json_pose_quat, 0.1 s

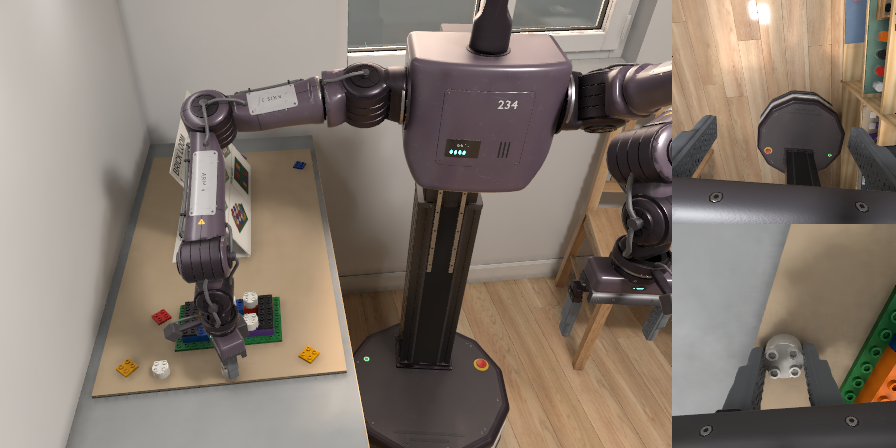R 395 -476 828, 0 1 -100, -83 -56 0, 30. L 509 142 1114, 0 0 -100, 0 -100 0, 110. Base. Camera 1065 -226 1730, -78 -4 -62, -6 100 0
{"right": {"position": [0.395, -0.476, 0.828], "rotation": [0.004, -0.883, 0.470, 0.002], "gripper": 0.030}, "left": {"position": [0.509, 0.142, 1.114], "rotation": [0.001, -1.000, 0.000, 0.001], "gripper": 0.110}, "base": [0.000, 0.000, 0.000]}

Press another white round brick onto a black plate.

{"right": {"position": [0.395, -0.475, 0.841], "gripper": 0.000}}
